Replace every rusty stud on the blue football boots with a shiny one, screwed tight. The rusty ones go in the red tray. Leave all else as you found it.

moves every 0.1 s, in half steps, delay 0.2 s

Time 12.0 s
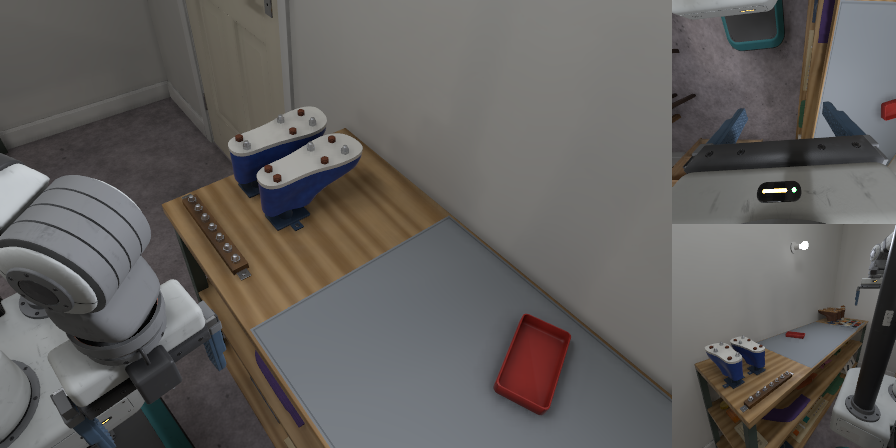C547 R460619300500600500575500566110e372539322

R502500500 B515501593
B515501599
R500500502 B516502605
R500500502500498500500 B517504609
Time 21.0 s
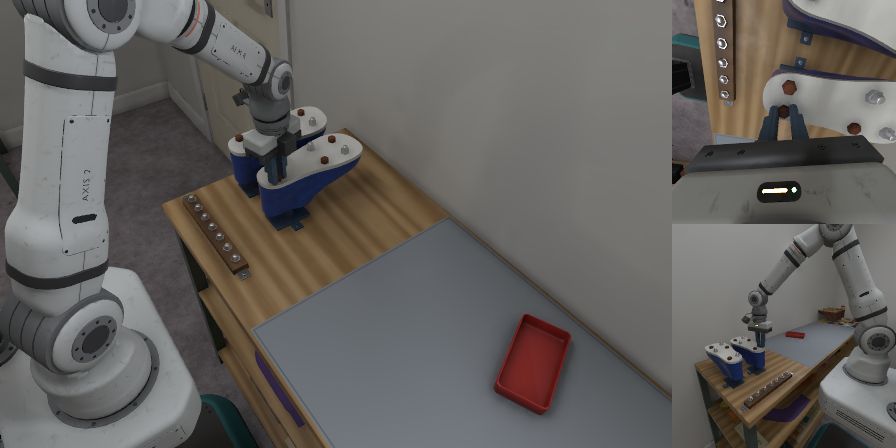C547 R474668438500600500554500584016e436550376

R498498500498390500500
R498498500500392500500
R498496500500392500500
R498496500500390500500
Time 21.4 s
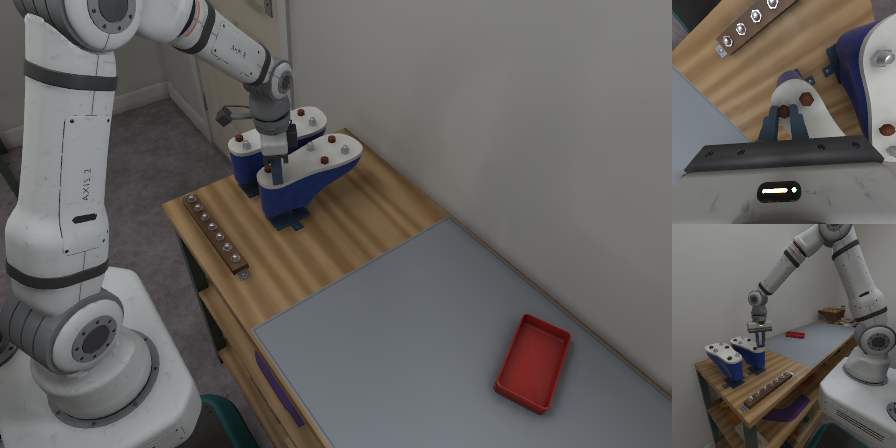C547 R474668438500600500476500597016e436550376

R498496500500390500500
R498496500500392500500
R498496500498392500500
R498496498500390500500
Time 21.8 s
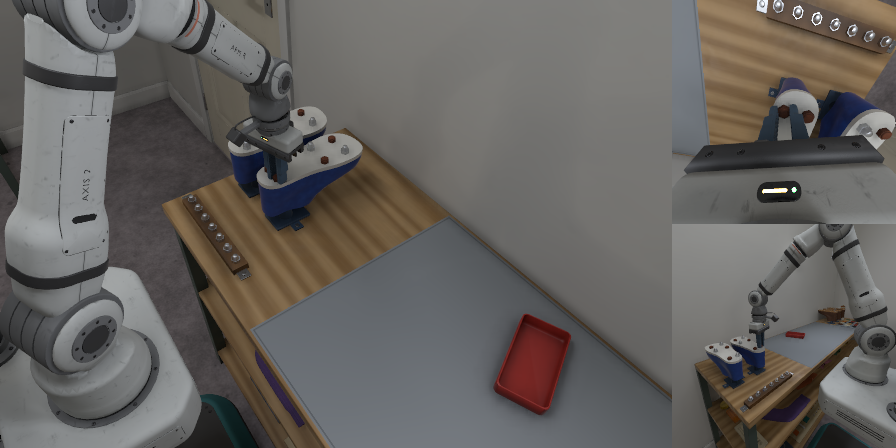C547 R474668438500600500413500550016e436550376

R498496498500390500500
R498496498498392500500
R498496498498392500500
R498496498500392500500
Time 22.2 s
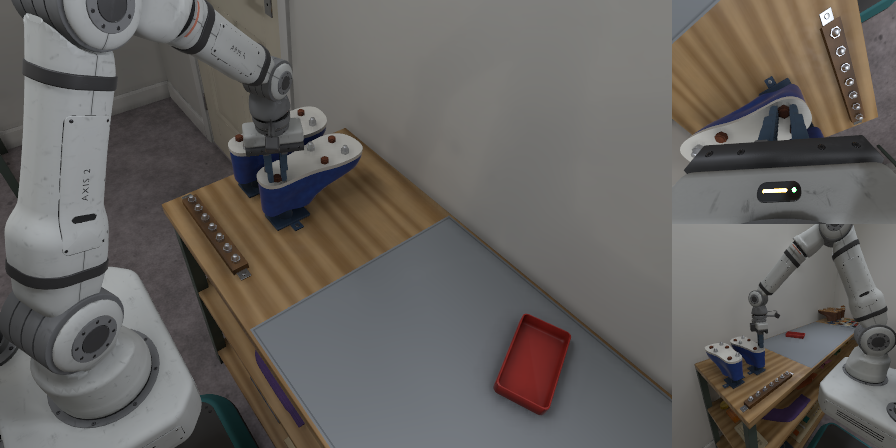C547 R474668438500600501404500471016e436550376

R498496498500392500500
R498496500498398500500
R498496500500436500500
R498496500500476500500
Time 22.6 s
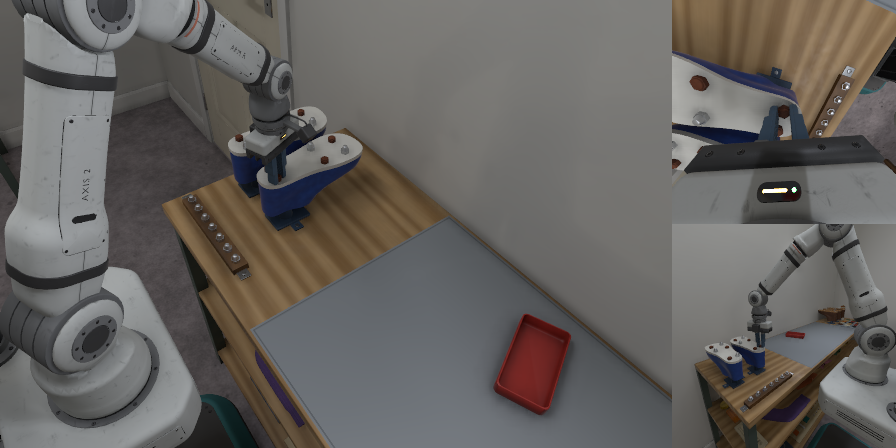C547 R474668438500600500454500411016e436550376

hold
hold
R500496500500504500510
R500496500500506500508
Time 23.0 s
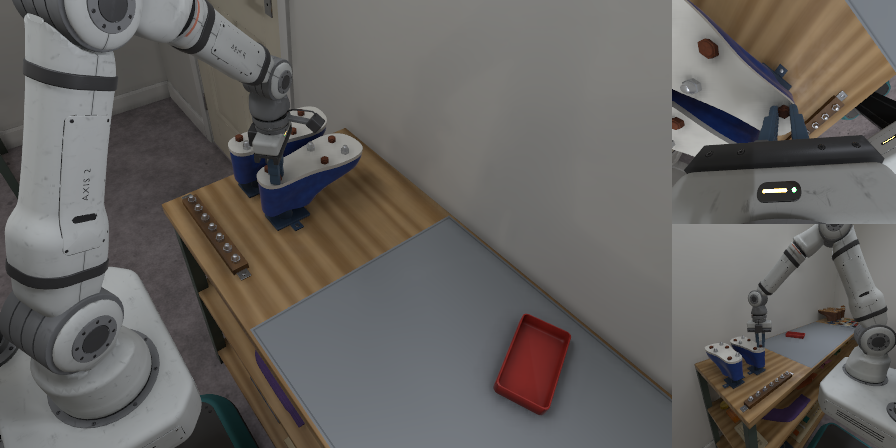C547 R474668438500600500482500402016e436550376

R498496500500512500500
R500498500500520500500
R500500500500540500500
R500500500500562500500
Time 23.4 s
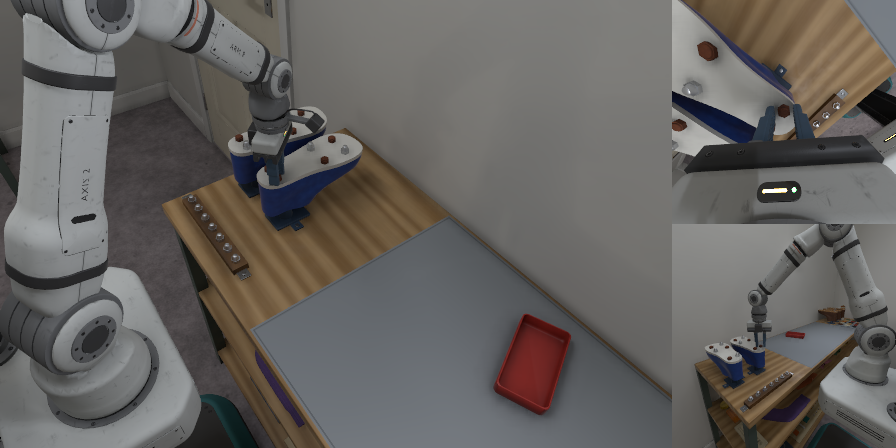C547 R474668438500600500477500403024e436550376

R500500500500582500500
R500500500500596500500
R500500500500604500500
R500500500500606500500
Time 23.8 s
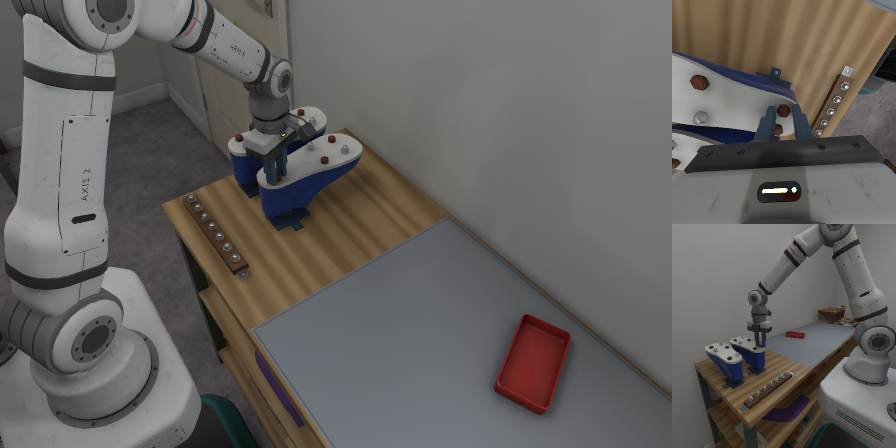C547 R474668438500600500446500416024e436550376

R500500500500604500500
R500500500500604500500
R500500500500606500500
R500500500500606500500
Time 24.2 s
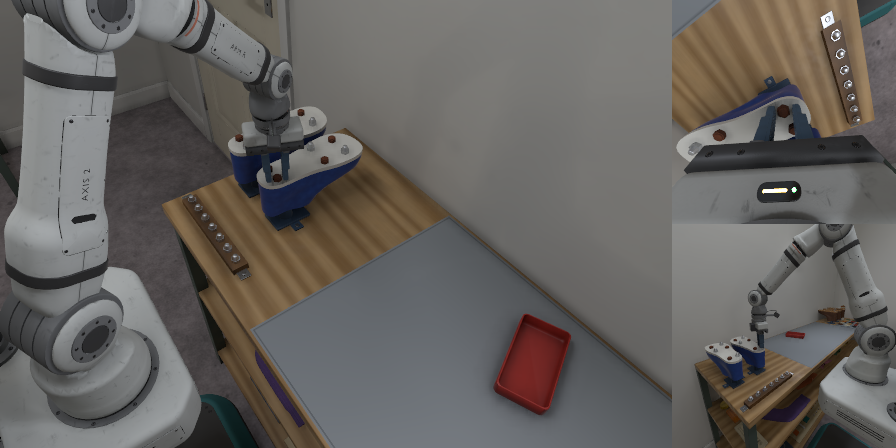C547 R474668438500600500401500487024e436550376

R500500500500604500500
R500500498500604500500
R500500498500606500500
R500500500500606498500
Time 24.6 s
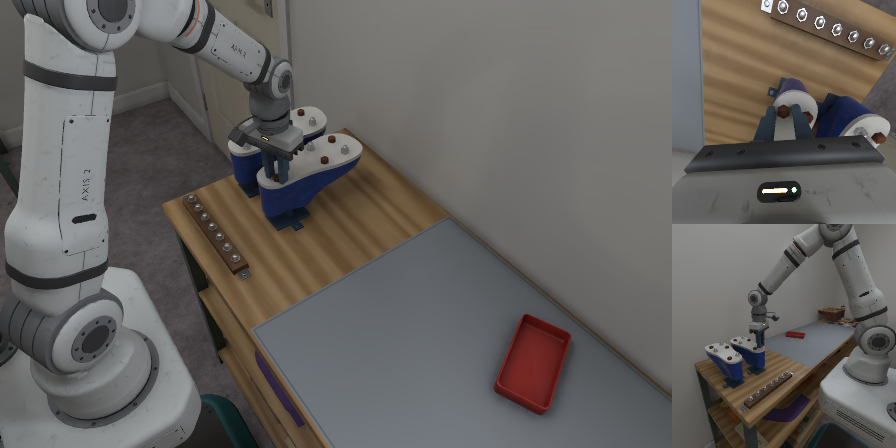C547 R474668438500600500421500561024e436550376

R500500500500606498500
R498498500500604500500
R500498500500604500500
R500500500500606500500
